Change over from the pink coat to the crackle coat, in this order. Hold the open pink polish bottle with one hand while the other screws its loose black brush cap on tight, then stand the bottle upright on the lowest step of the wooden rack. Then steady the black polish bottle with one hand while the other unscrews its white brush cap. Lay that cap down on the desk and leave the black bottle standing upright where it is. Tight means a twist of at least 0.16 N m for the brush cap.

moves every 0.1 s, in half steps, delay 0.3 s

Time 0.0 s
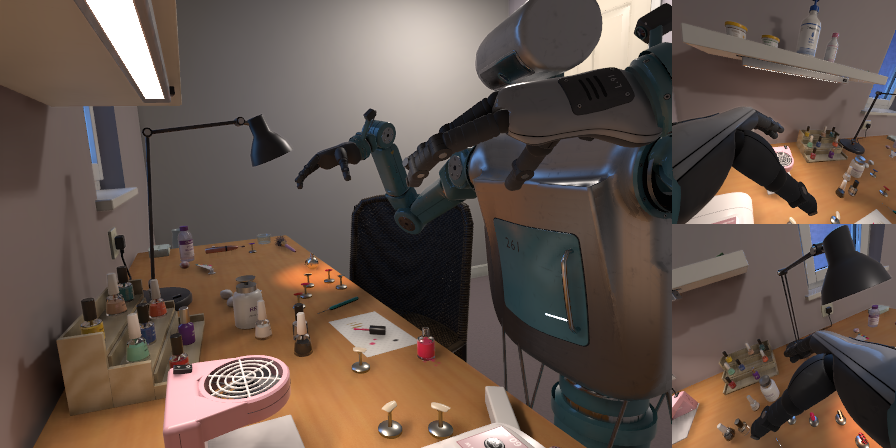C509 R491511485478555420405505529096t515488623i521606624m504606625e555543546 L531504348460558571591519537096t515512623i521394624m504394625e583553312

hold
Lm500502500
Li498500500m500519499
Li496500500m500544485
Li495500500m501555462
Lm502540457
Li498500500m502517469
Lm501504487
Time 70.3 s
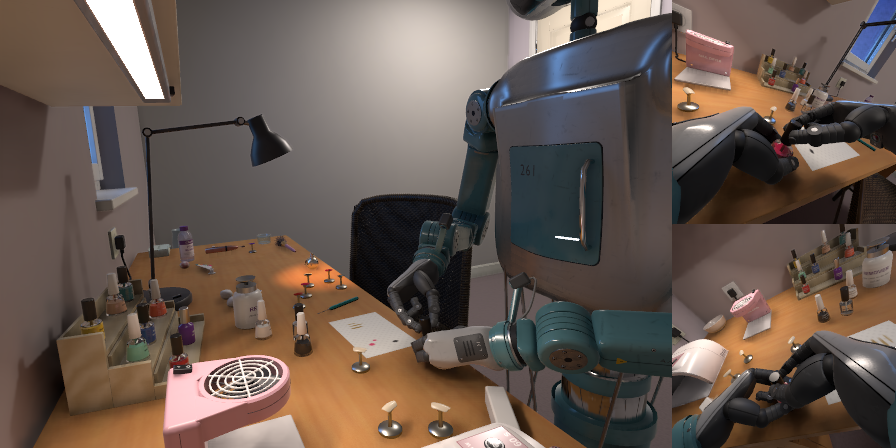C509 R532568407517544412404526495004t515532624i516559625m507545563e585548514 L533578409476547585596499527000t518464622i518448622m506454561e634548347

Lt500501500i501498500m500500501
Lt499501500i500498500
Lt499503500i500497500
Lt498511501i499487502m500502505
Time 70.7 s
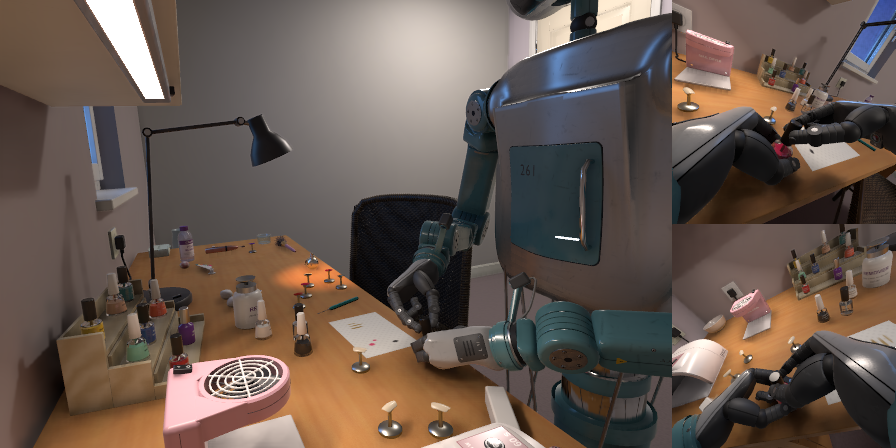C509 R532568408517544412404526495004t515533624i516559625m507545563e585548514 L533578409476547585596499527001t518466623i517446623m506453561e634548347

Lt497519501i498480503m500503509
Lt498514501m500502509
Li499490501m500503508
Lm500501507
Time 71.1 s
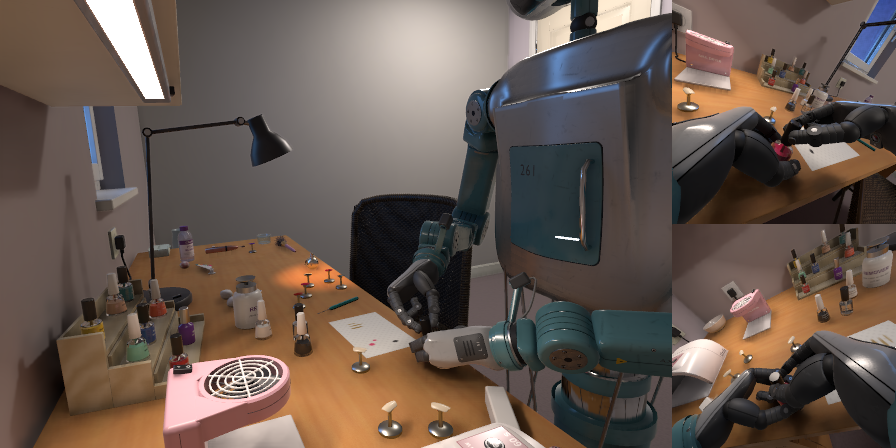C509 R532568408517545412404526495004t515533624i516559625m507545563e584548514 L533578409476547585596499527008t518470623i517441623m506454562e634548347

Lm500499506
Lm500498505
hold
hold
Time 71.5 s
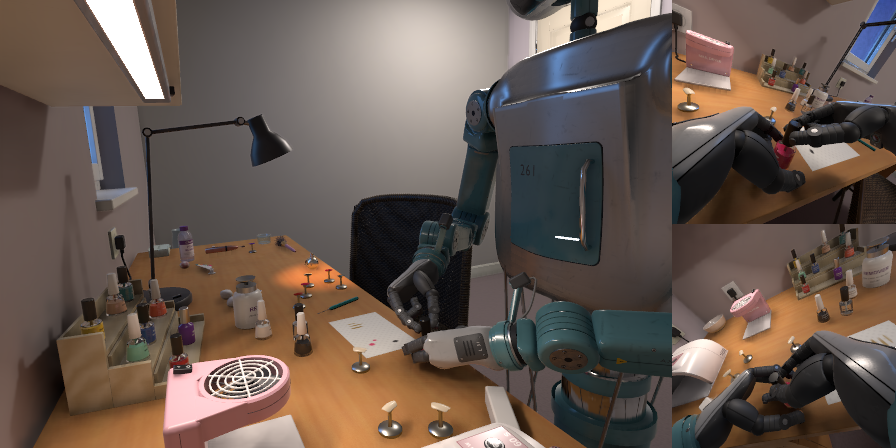C509 R532568408517545412404526495004t514533624i516559625m507545563e584548514 L533578409476547585596499527028t516484624i515424626m506458573e634548347

Rt506520493
L500498500
hold
Lm501500500
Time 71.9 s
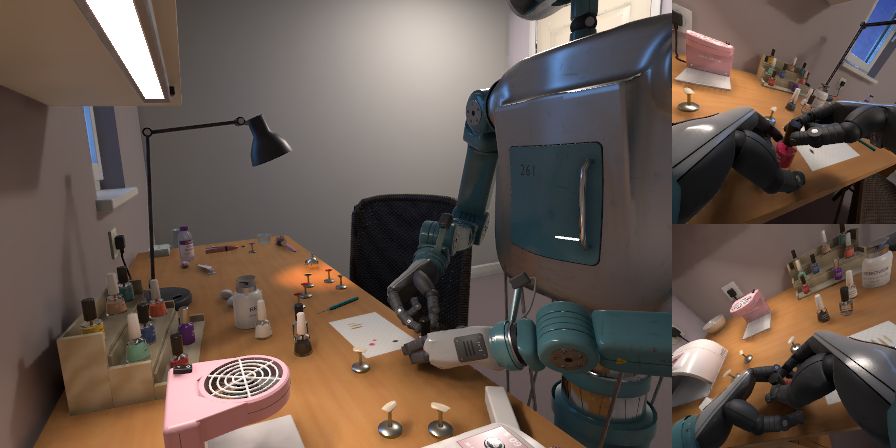C509 R532568408517545412404526495003t513533624i516559625m507545563e584548514 L533578409476547585596499527030t515484624i516423626m506456577e634548347

Lm500500499
Lm500500499
Lm500500498
Lm500500498
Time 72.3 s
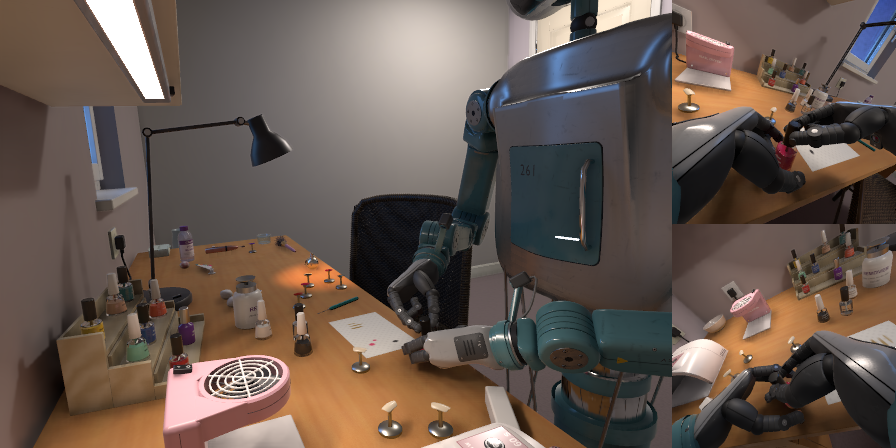C509 R532568408517545412404526495003t515533624i516559625m507545563e584548514 L533578409476547585596499527030t515484624i516423626m506456577e634548346

L500498503
Lm500500499
hold
R500500500501500502500 L500500500
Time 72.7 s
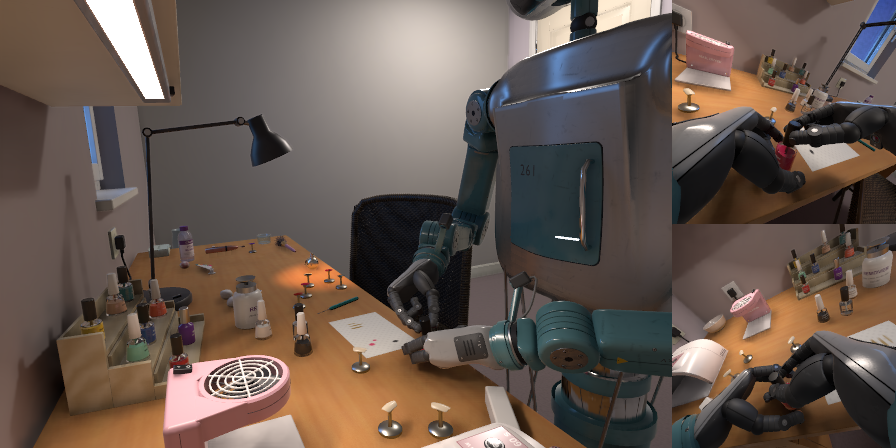C509 R532568408517545412404526495003t515533624i516559625m507545563e584548514 L533578409477547585596499527030t515484624i516423626m506456575e634548346

R500500500502500506500 Lm500501500
R502496499506500510500 L502500499
R503494497510500515500 L502500496
R503492497513500521500 L502496487
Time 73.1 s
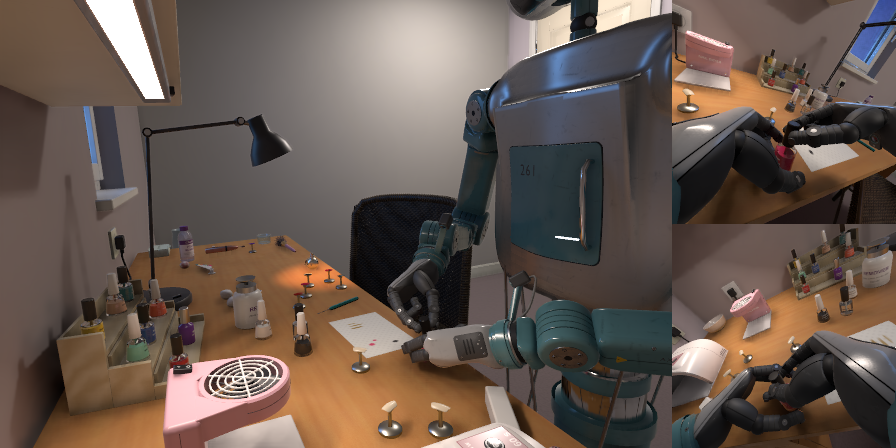C509 R532568408517545412404526495003t516533624i516559625m507545563e584548514 L533578409477547585596499527030t515484624i516423626m506456574e634548347

R504494499515500524500 L504492480
R504490499515500524500 L506486474
R504488499513502521500 L508484469
R503482500510500515500 L508484469
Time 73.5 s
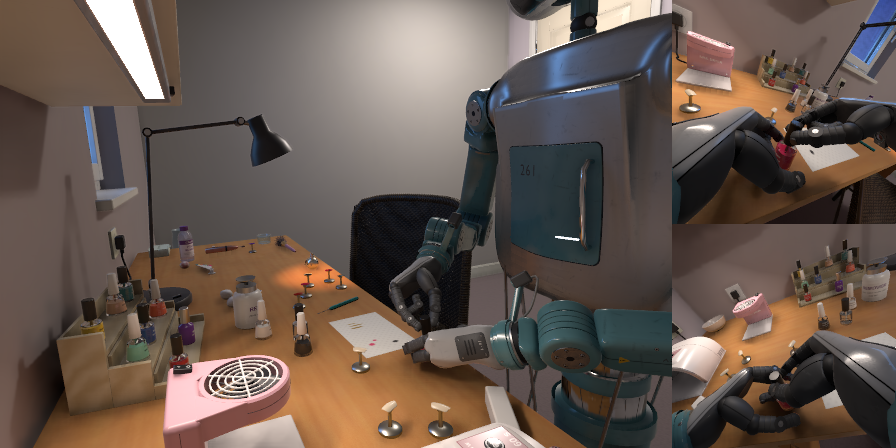C509 R533567408511552416401516497003t516533624i516559625m507545563e587548513 L533577408477547585596499527029t515484624i516423626m506457574e634548345

R503474500505500509500 L508484472
R500476500 L506488476
R500484500t501519493 L504492483
R500490500 L502496490
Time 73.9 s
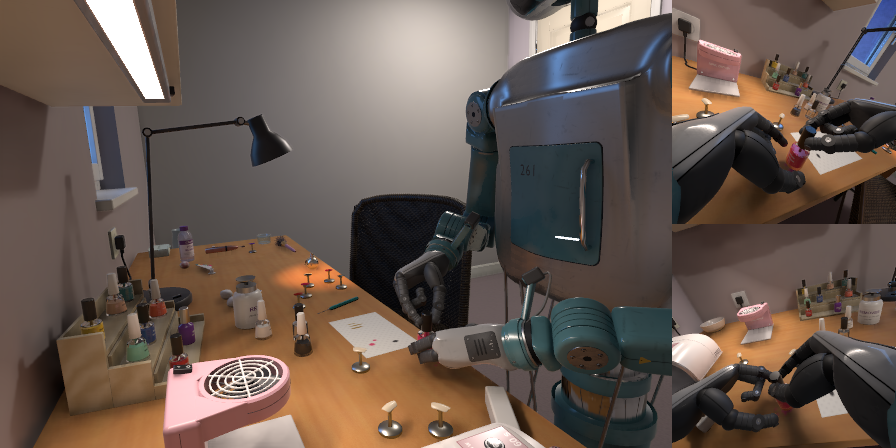C509 R533564408503561421400501498003t516533624i516559625m507545563e590549510 L535574402476547585596499527029t515484624i516423626m506457574e636545340

R500494500
hold
hold
hold
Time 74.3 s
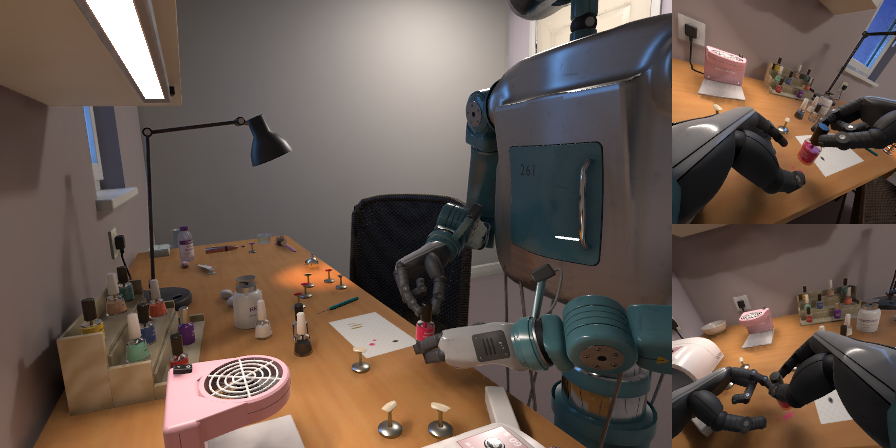C509 R533561408501562421400499498003t516533624i516559625m507545563e590549510 L536572398477547585596499527029t515484624i516423626m506457574e637543336

hold
R493490504
R484476506500502500500
R469454513500504500500e463500500
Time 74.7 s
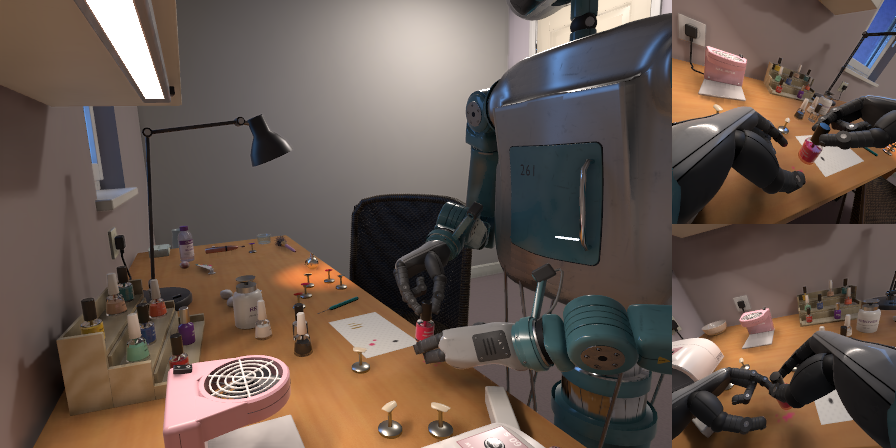C509 R533560408501561421400499498003t515533624i516559625m507545563e590549509 L536572398477547585596499527029t515484624i516423626m506457574e637543336

R456438519500506500500e448498497 L500498500
R443426525499508498500e437496494 L496496501
R434422528499508498500e431492491 L489492502500502500500
R428426530499508498500e427488492 L473486505
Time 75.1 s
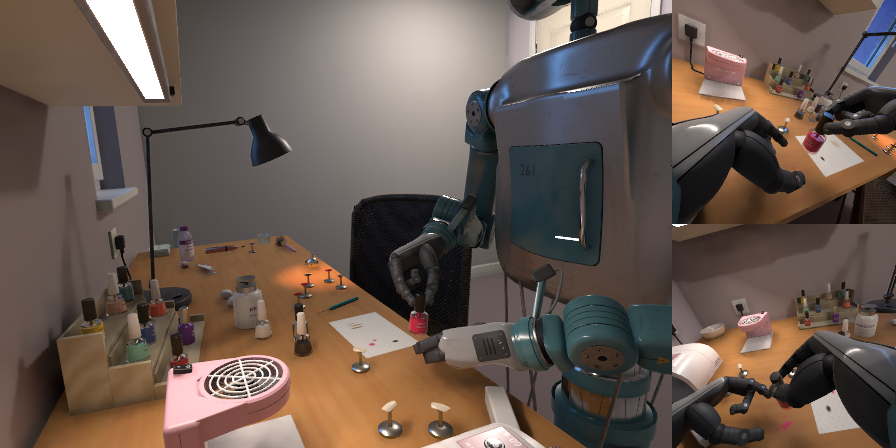C509 R530555409500561421400499499003t515533624i516559625m507545563e586549509 L536572398476547585596499527029t515484624i516423626m506457574e637543336

R422434532500510500500e427484494 L457480508500504500500
R415444536500512500500e431480496 L443476510500506500500
R411454537499512498500e438476501 L433476511500506500500
R406466538499512498500 L425482511500506500500
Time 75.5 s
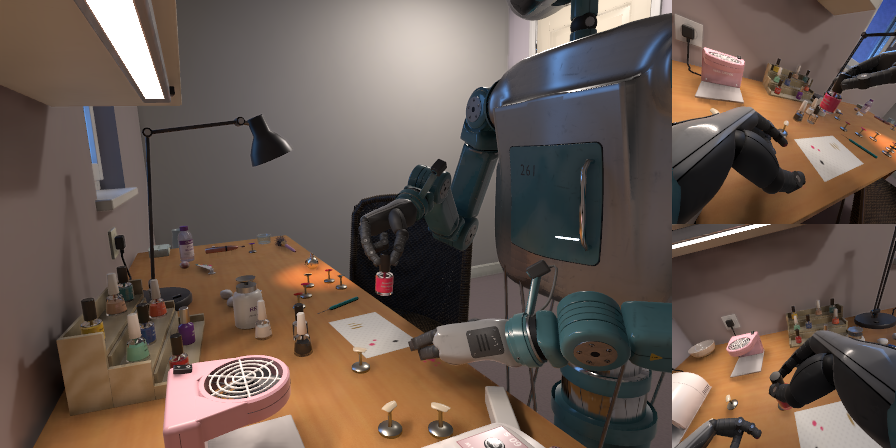C509 R516539415496561421400500505003t515533624i516559625m507545563e572548508 L533570398477547585597499526029t515484624i516423626m506457574e634543336

R403476541499514498500 L424488513500508500500
R400486544497514500500 L423494511500508500500
R400494544497514500500 L423500511500506500500
R402502542499514498500 L424504513498506501500
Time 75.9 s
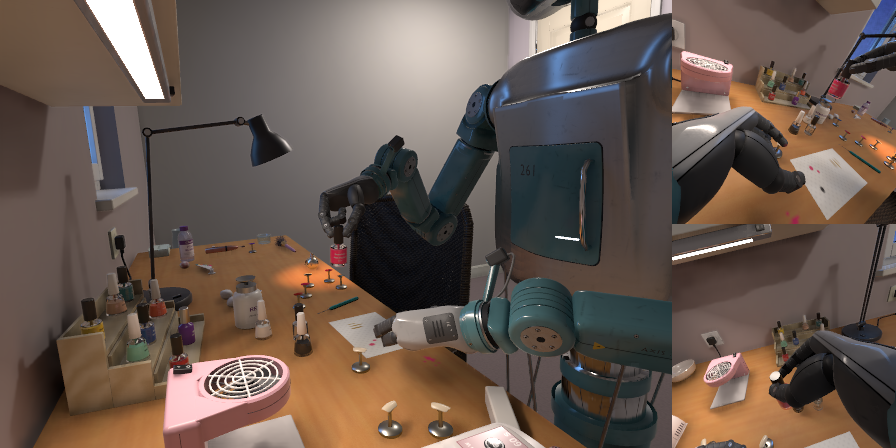C509 R497529422490561421401502513003t515533624i516559625m507545563e558543508 L519566401481547586598499522029t515484624i516423626m506457574e619545337

R401510541499514498500 L425508514498506501500
R403520541500514500500 L425516511500506500500
R406530541498514501500 L427522510500506500500
R411544537497512500500e478486495 L435524511500506500500
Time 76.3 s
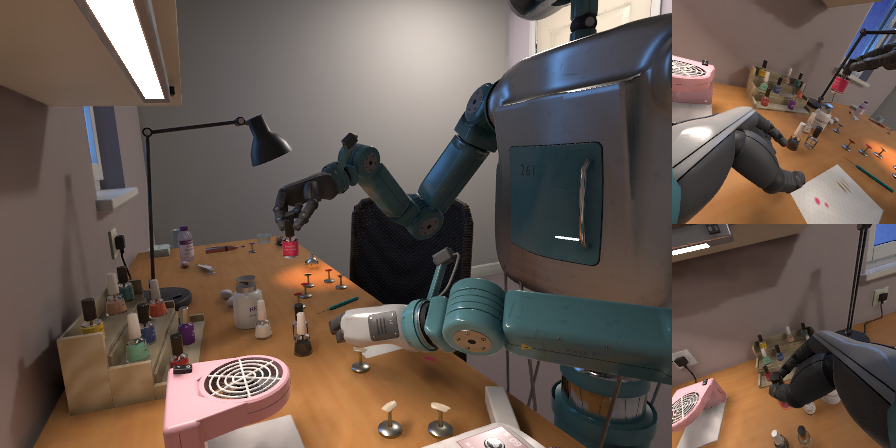C509 R475528431483559421403503523003t515533624i516559625m507545563e550539508 L503566403486547587599500516029t515484624i516423626m506457574e601543338

R414556535499512498500 L445526510
R421566534500512500500 L460522505498502501500
R428572530500510500500 L476516502
R433578526500510500500 L490508501
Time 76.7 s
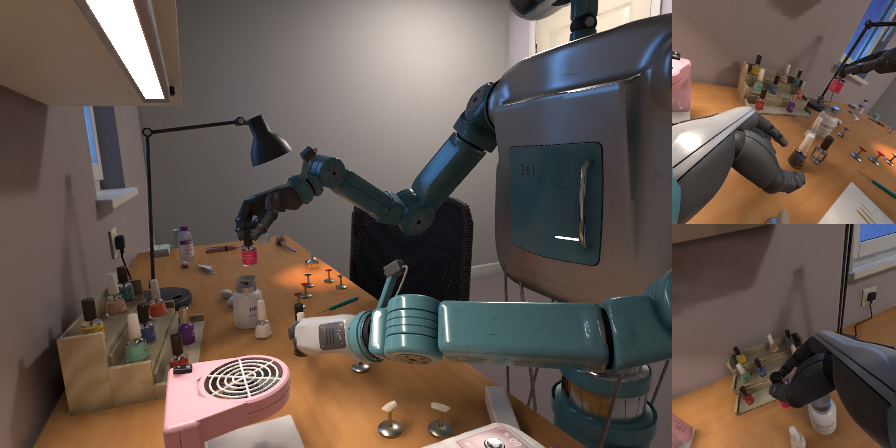C509 R454534439477559422405504531003t515533624i516559625m507545563e544535506 L488570406491546588599500511029t515484624i516423626m506457574e585539345

R437578522500508500500 L497502500499500498500
R442568513500506500500
R449552505500506500500 L500500500500500500500
R456536495
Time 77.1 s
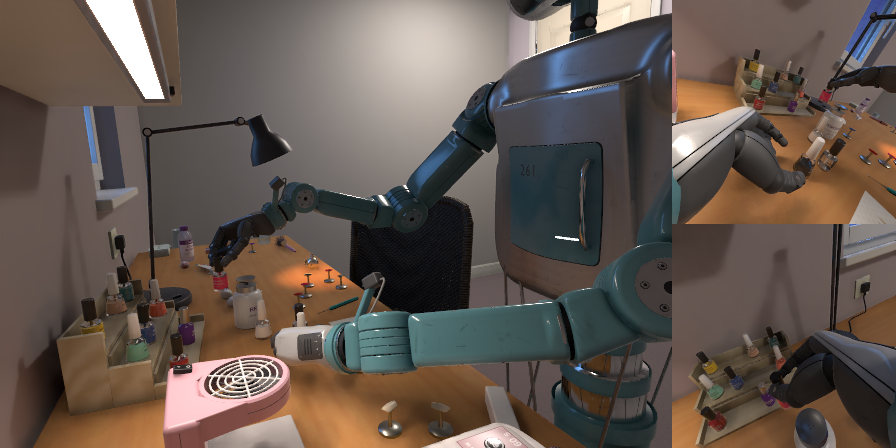C509 R438549446472558424408505538003t515533624i516559625m507545563e540533502 L482573407491547588600500510029t515484624i516423626m506457574e579537351

R462522490
R472512492
R483506496
R493502498
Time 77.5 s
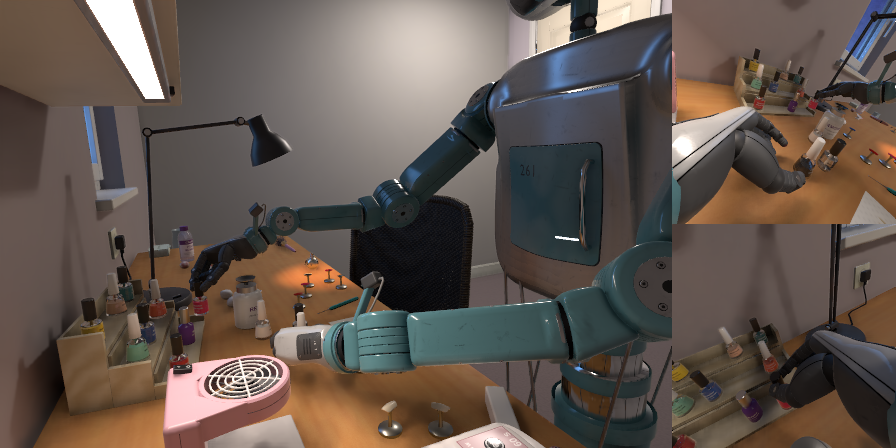C509 R426560447469558425409506542003t515533624i516559625m507545563e533528495 L482573407492547588600500510029t515484624i516423626m506457574e579537351

hold
hold
hold
R499504498
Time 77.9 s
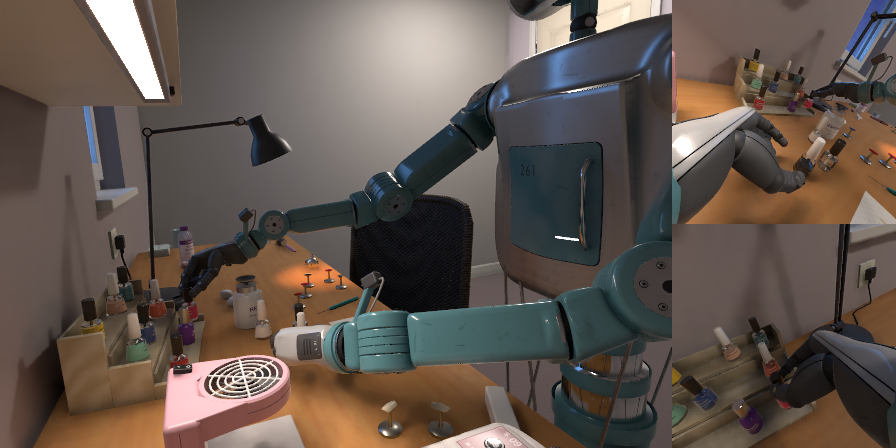C509 R422562446469558425409506542003t515533624i516559625m507545563e529523491 L482573407492547588600500510029t515484624i516423626m506457574e579537351

R499510498497500500500
R500516497
R500520497497500500500
R499520498497500500500
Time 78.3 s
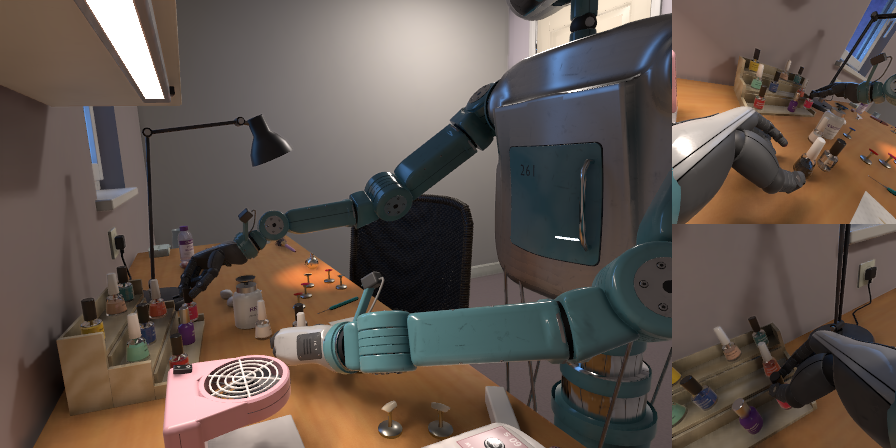C509 R422562446469558425409505542003t515533624i516559625m507545563e529523491 L482573407492547588600500510029t515484624i516423626m506457574e579537351

R500516500
R500510500
R500506500
R500504500
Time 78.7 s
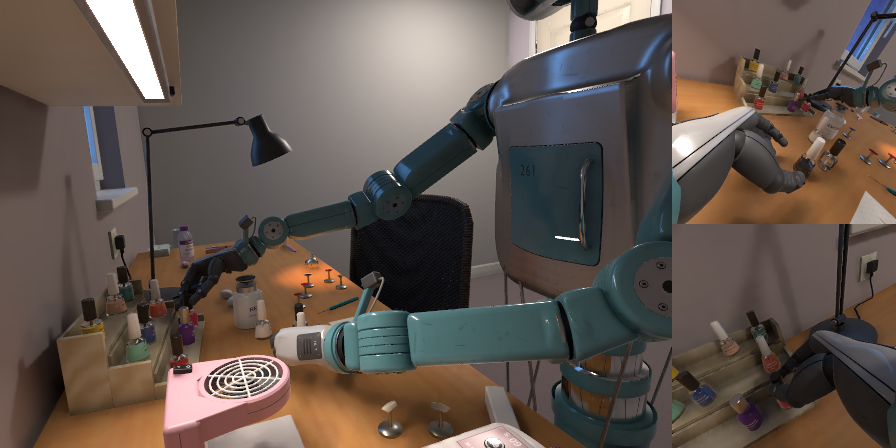C509 R422566445469557423409507541003t515533624i516559625m507545563e528522489 L482573407492547588600500510029t515484624i516423626m506457574e579537351

hold
hold
Rt501510497i502490496
Rt499500500i500499500
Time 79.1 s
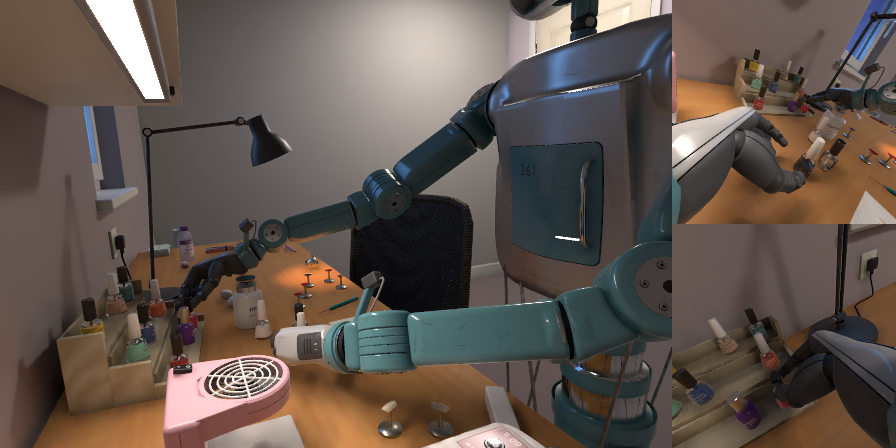C509 R422567445469556423409507542003t516533624i516559625m507545563e528522488 L482573407492547588600500510029t515484624i516423626m506457574e579537351

Rt500499500i500501500
Rt500499500i500501500
Rt500498500i500502500
Rt500498500i500502500
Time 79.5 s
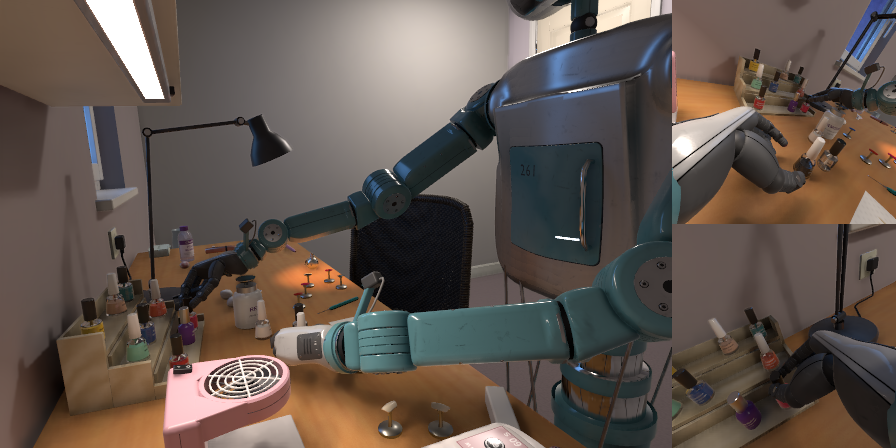C509 R422567445469556423409507542004t516533624i516560625m507545563e528522488 L482573407492547588600500510029t515484624i516423626m506457574e579537351

Rt500494500i500507500m500500502
Rm500499507
Rm499500505
Rm499500506
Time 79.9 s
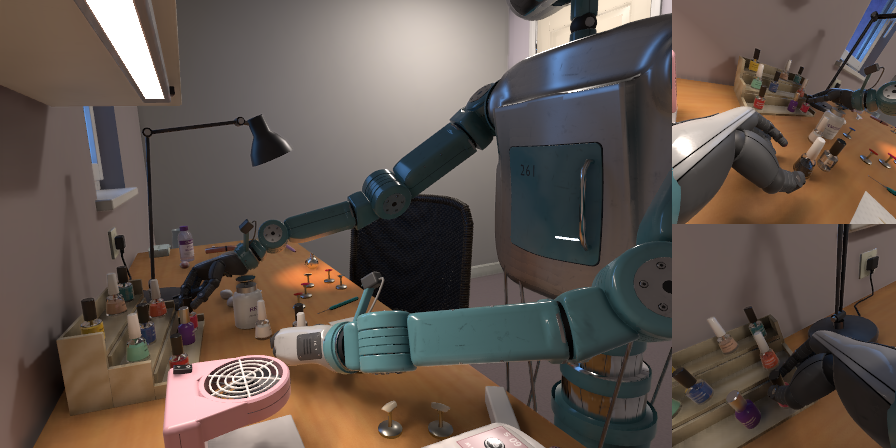C509 R422567446469556423409507542008t516530624i516562625m507545563e528522488 L482573407492547588600500510029t515484624i516423626m506457574e579537351

R501498502m500500502
R502494506t499500500i499500500m500500502
R506486513m500500502
R510478521
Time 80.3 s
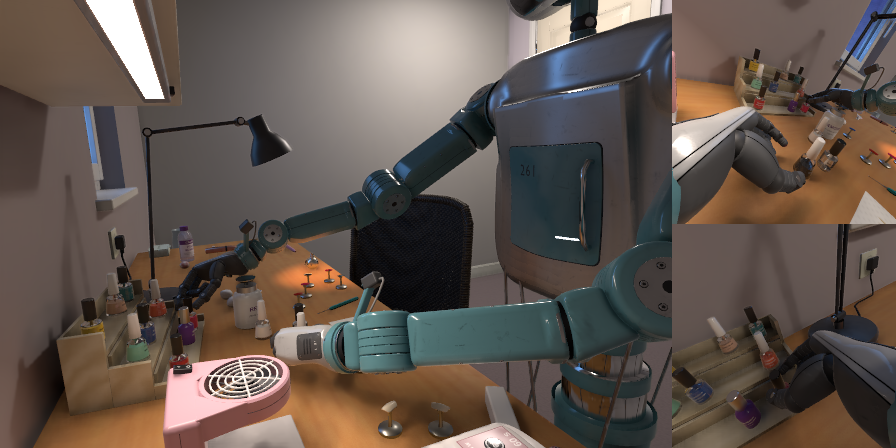C509 R422567445469556423409507542016t516525624i516569625m506544569e528522488 L482573407492547588600500510029t515484624i516423626m506457574e579537351

R518468518500498500500m500500502
R532456507500496500500m500500502
R547448491503494500500
R563444472504490502500e538528541
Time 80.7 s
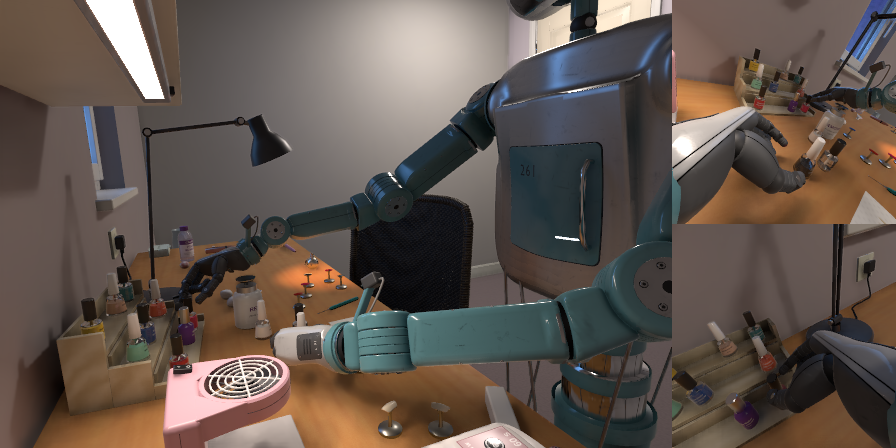C509 R423564448469556424409507542016t515525624i515569625m506544572e530524492 L482573407492547588600500510029t515484624i516423626m506457574e579537351

R574446457505488503500
R583454450507486502500
R589466444506484500500
R592478442506484500500
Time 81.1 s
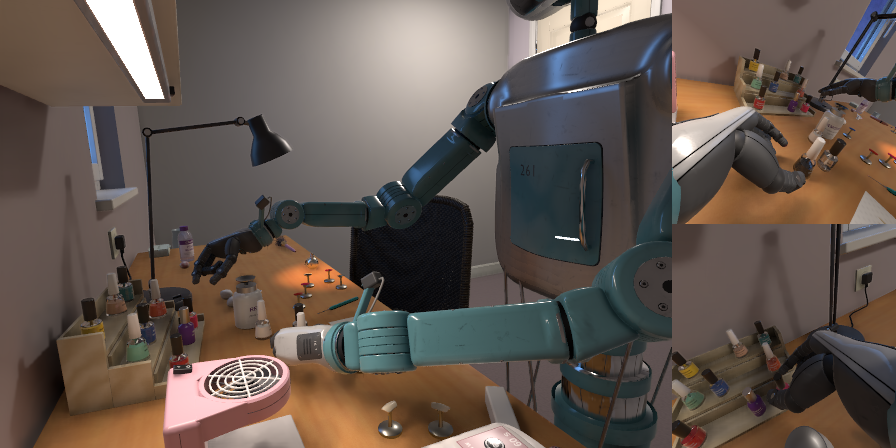C509 R433554447472558423408506538016t515525624i515569625m506544574e537531501 L482573407492547588600500510029t515484624i516423626m506457574e579537351

R594490440508484501500
R594502438508484501500
R591516440507484502500
R586530444506484500500
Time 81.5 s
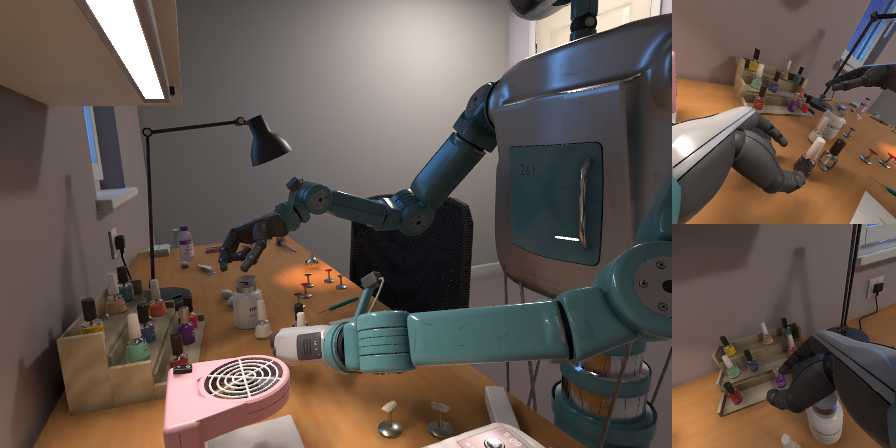C509 R452547436478561424404503529016t515525624i515569625m506544574e545536504 L482573407492547588600500510029t515484624i516423626m506457574e579537351

R576540453506486500500e536520498
R558546463503490500500
R537542476503492500500
R518530487
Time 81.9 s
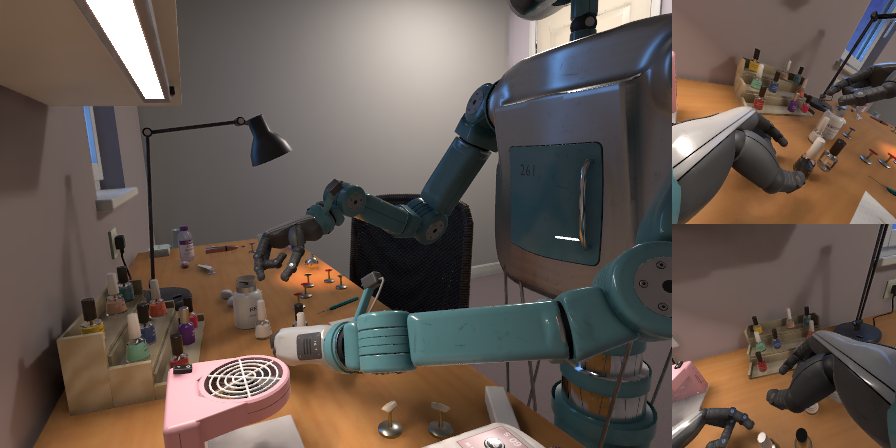C509 R472550424486565426402500519016t515525624i515569625m506544574e553542503 L482573407492547588600500510029t515484624i516423626m506457574e579537351

R507516496
R502506499
hold
hold
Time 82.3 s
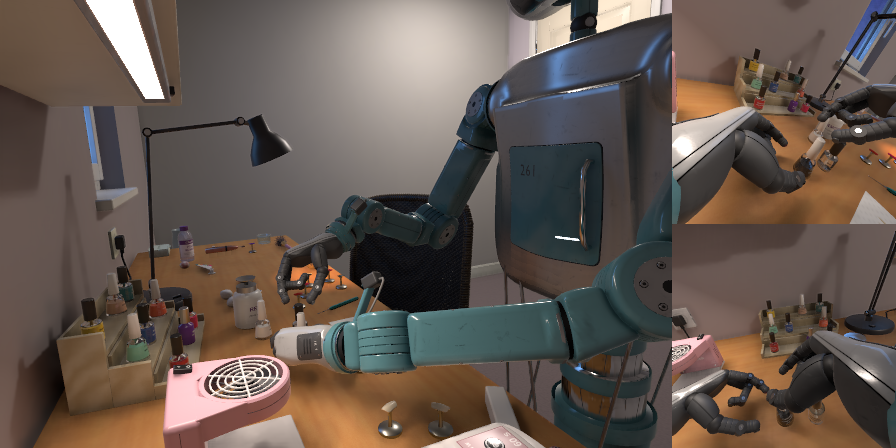C509 R481558419490567427401499513016t515525624i515569625m506544574e559545503 L482573407492547588600500510029t515484624i516423626m506457574e579537351

hold
R500502500t500501500i500498500 L499504508t500499500i500501500
R498506501t501508498i501491498m500500499 L499508517t500492500i500509499m500500499
R500510503t500502500i500497500m500500501 L499514527t500498500i500502500m500499500
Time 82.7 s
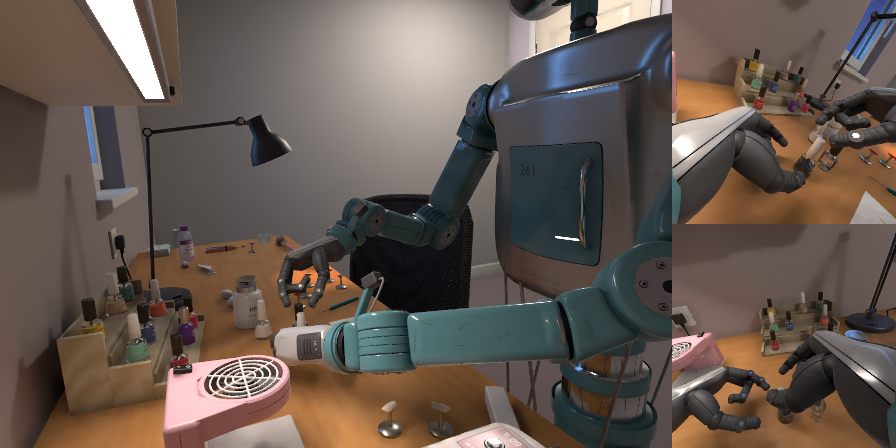C509 R481559418490567427401499513016t515525624i515569625m506544574e559545502 L482573407492547588600500510029t515484624i516423626m506457574e579537351

R500514503t501508498i501492498m500500499 L498516531t500493499i500507499
R501516502t500498501i500503501m500500501 L496516532t500501500i500497500m500500501
R501516502 L497514527
R500512500 L499510520
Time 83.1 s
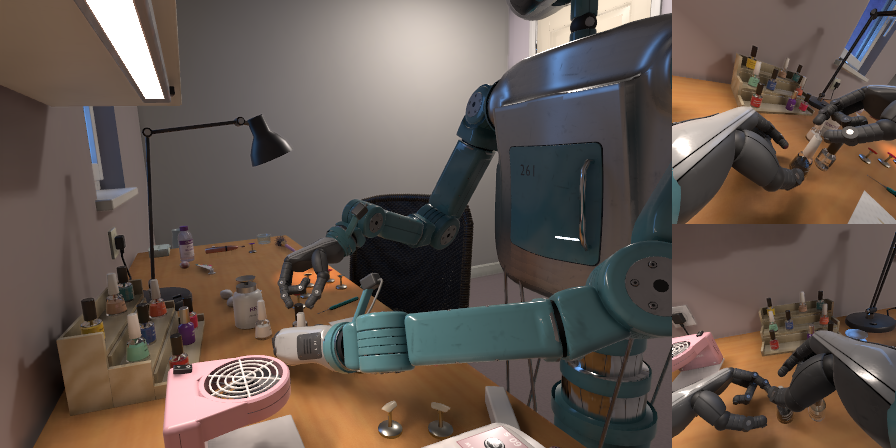C509 R481560419490567427401499513009t515530623i516564625m506544573e560545503 L482575410492547588600500510023t516480624i516428625m506457574e578537354

R500508500 L500506513
L500504506
Rt500499500
hold
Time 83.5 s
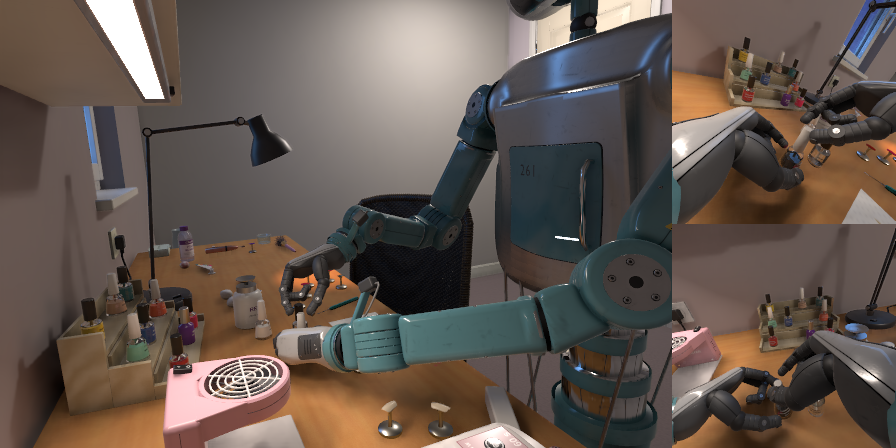C509 R481563419490567427401500513011t515528624i516566625m506544574e561546503 L481577416492547588600500510024t515480624i516426625m506457575e577537359

hold
R498502501 Lt500495500i500504500
R498506501
R500508500 Li500504500
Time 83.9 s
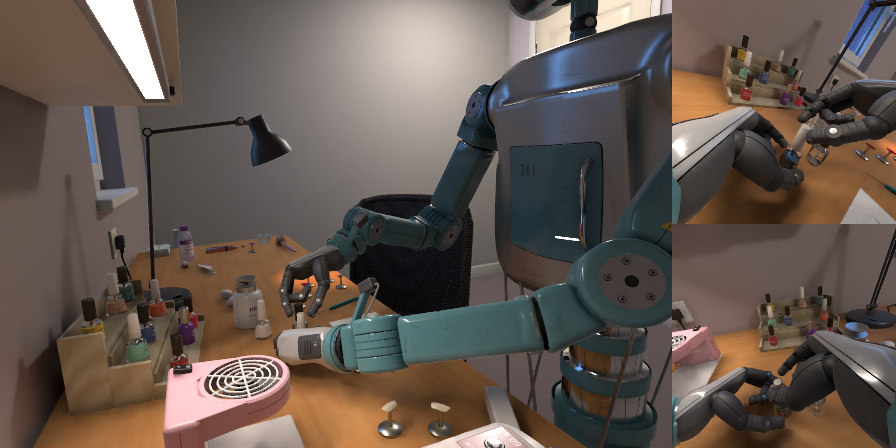C509 R481564419490567427401499513012t515528624i516566625m506544574e561546503 L481578416492547588600500510025t515481624i516425625m506457575e576537360

R502510499 Lt500497500i500504500
R500508500 Lt500497500i500504500
R500508500 Lt499497500i499504500
R500506500 Lt499497500i499504500
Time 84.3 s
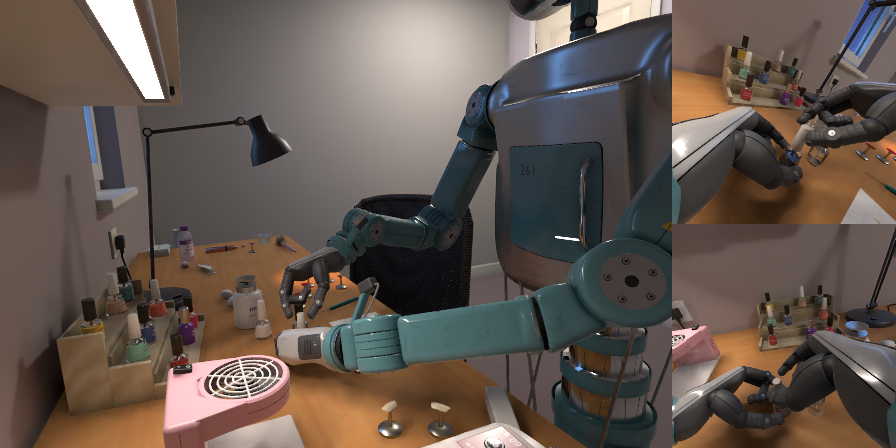C509 R481565419490567427401500513012t515527624i516566625m506544574e561546503 L481578416492547588600500510018t516476624i516429625m506457575e576537360

R500506500 Lt500501500i500501500
R500506500 L500502500t501487496i502513496m500500498
L500504500t503473491i505526490m500500497
Lt504463484i506534484m500500497
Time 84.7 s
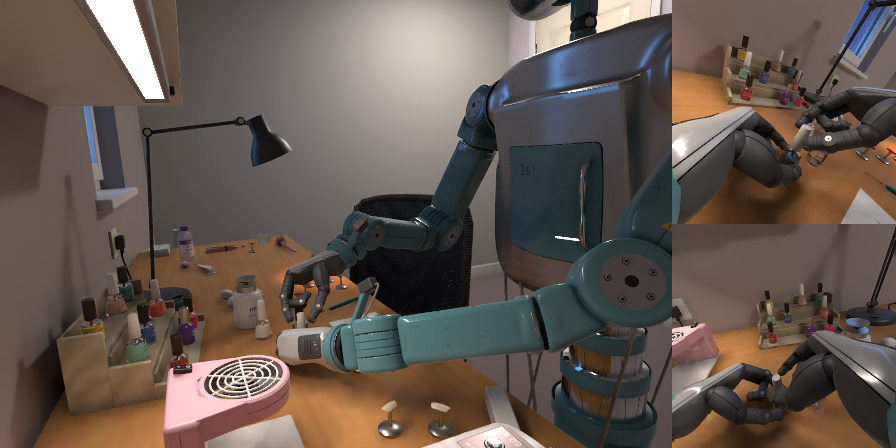C509 R481566419490567427401499513012t515527624i516566625m506544574e562546502 L481578416492547588600500510014t515474624i515432625m506457575e576537360

Lt504465485m500500497
Li504534484m500500497
Lm500500497
Lm500500497
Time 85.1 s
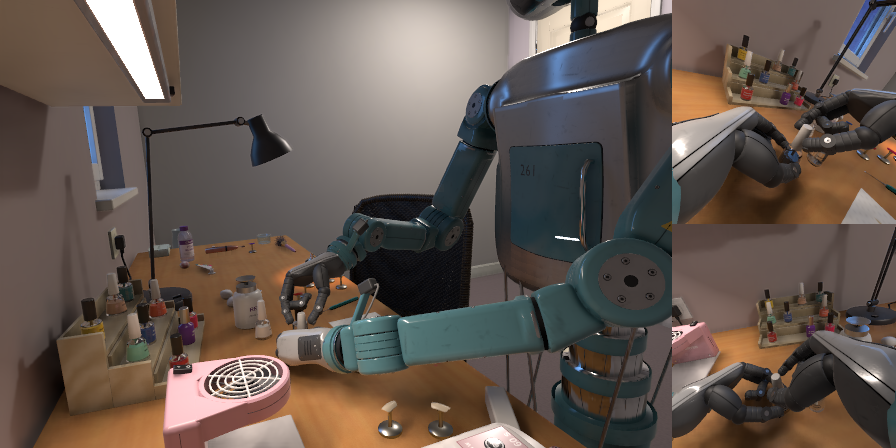C509 R481567419490567427401499513012t515527624i516566625m506544574e562546502 L481578416492547588600500510011t516471624i518435625m506457572e576537360

hold
Rt500502500i500497500 Lm500500497
Rt500504500i500495500
R499500498t500504500i500495500 Lm500500497
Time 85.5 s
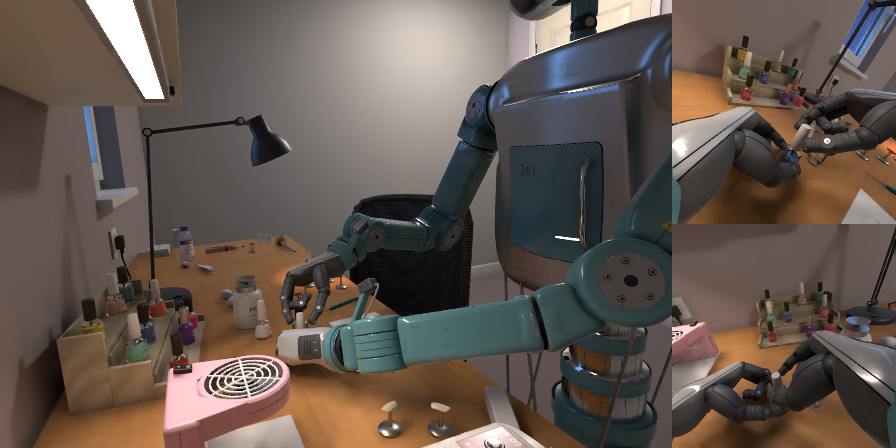C509 R481567419490567427401499513012t515527624i516566625m506544574e562546502 L481578416491547588600500510011t516471624i515435625m507456568e576537360

Rt500504500i500494500
Rt500503500i500494500
Rt500503500i501494500 Lt503465484m500499499
Rt500505499i501492498
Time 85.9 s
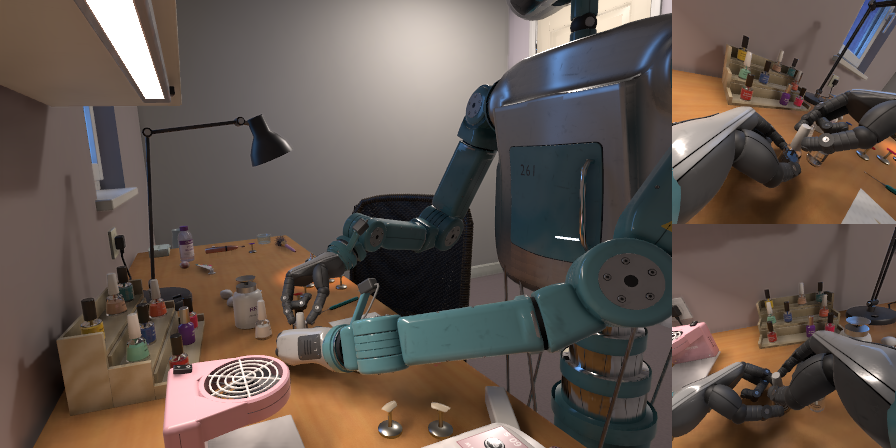C509 R481567419490567427401499513007t515531624i516562626m506544574e562546502 L481578416491547588600500510011t516471624i515435625m507456565e576537360

Rt502521492i504478490m500500497
Rt504535483i507466480
Rt505538479i508463476m500500497
Rt505538479i508462476m500500497
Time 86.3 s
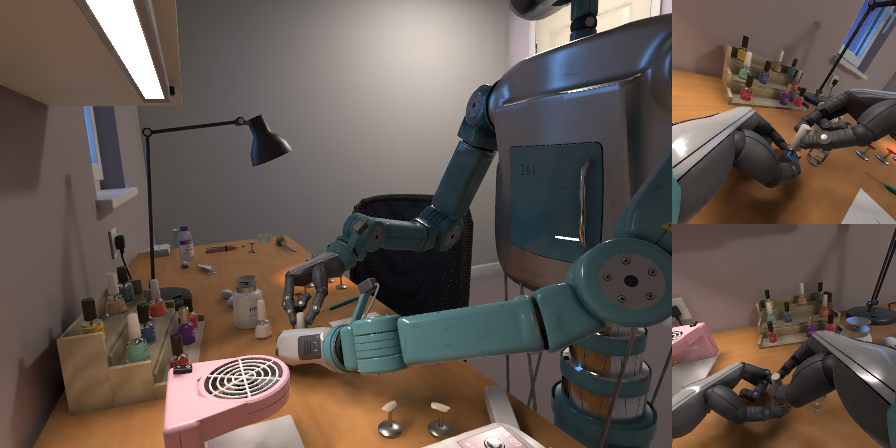C509 R481567419490567427401499513003t515532624i516558626m506544574e562546502 L481578416491547588600500510011t516471624i515435625m507456563e576537360

Rm500500497
Rt506537480m500500497
Rm500500497
hold
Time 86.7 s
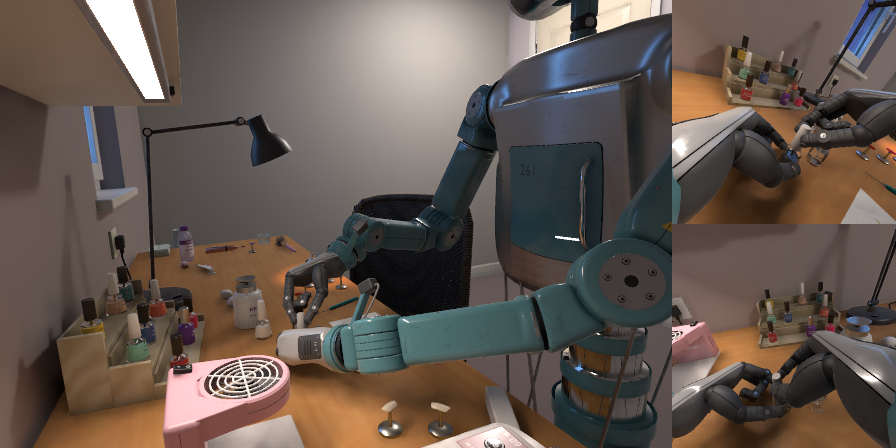C509 R481567419490567427401499513001t515535623i516557625m506544571e562546502 L481578416491547588600500510011t516471624i515435625m507455563e576537360

Rm500500497 L500504500
hold
Rm500500497
hold
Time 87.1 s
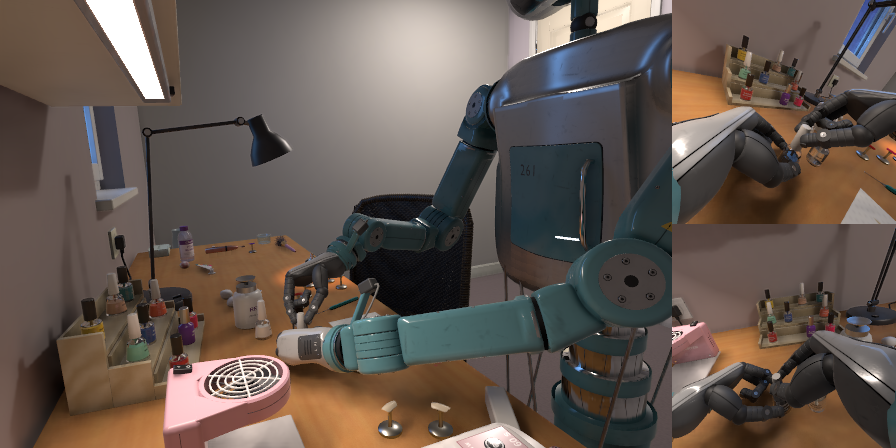C509 R481567419490567427401499513001t515535623i516557625m507544567e562546502 L481578416491547588600500510011t516471624i515435625m507455563e576537360

hold
R497502500500484500500m500501499
R496502498500466500500
R494502500500460500500
